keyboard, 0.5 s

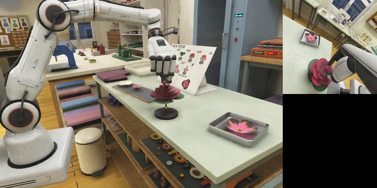R 94 232 790, -3 100 3, 24 4 -97, 10, tips 20 44 176, 22 86 178, 10 64 90, -14 60 80, -31 59 72. Base. Camera 398, -2 34 94, 100 6 0

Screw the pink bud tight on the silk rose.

> s1 e6 z9 thumb -1 -9 0 index -1 9 0 middle 0 0 3 ring 0 -1 2 little -1 -1 2
